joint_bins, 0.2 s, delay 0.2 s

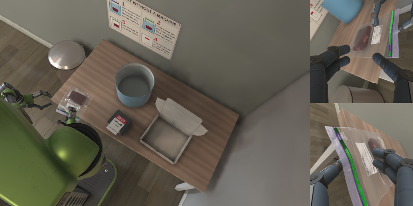R joints -64 1 51 46 -16 1, 309 208 18, 65 67 -35, 63 -23 74, 40, tips 0 -29 145, 12 28 147, -12 28 147. L joints 69 -5 71 20 -103 -92, 294 335 80, 67 -66 -35, -63 -25 -74, 40, tips 0 29 146, 12 -28 146, -12 -28 146. Torso joints 801. Base. Camera 47 -403 1481, 39 11 -92, 50 -86 11

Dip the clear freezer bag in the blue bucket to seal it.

127 128 127 128 129 129 49 128 130 128 128 125 128 128 125 128 128 128 128 128 128 128 81 128 128 128 128 128 128 128 128 128 128 128 128 128
